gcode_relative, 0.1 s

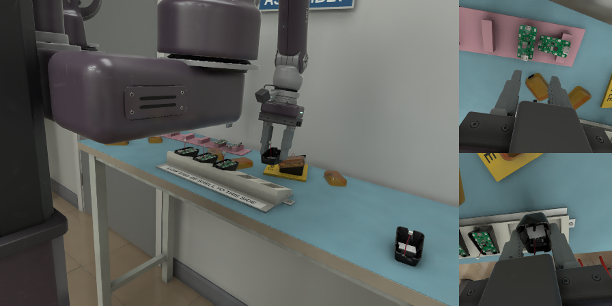R 402 -116 93, -13 -1 -99, 8 -100 0, 42. L 543 168 101, 0 -1 -100, 13 -99 1, 43. Base. Camera -234 -454 302, 76 57 -30, 62 -78 8

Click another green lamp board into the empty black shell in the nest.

T1 G91 G1 X-6.2 Y10.9 Z-0.7 A-0.2 B0.4 C-1.3 S32.5
T2 G91 G1 X7.4 Y8.3 Z-0.2 A0.0 B0.1 C0.7 S42.6
